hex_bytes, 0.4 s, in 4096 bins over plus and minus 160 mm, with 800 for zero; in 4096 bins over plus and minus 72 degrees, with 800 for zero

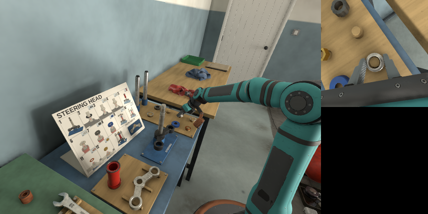R 208 621 939, -40 86 31, 72 8 69, 40. Camera 642, 6 52 85, 99 -11 0

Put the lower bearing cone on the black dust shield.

8987415F58078047FCB90
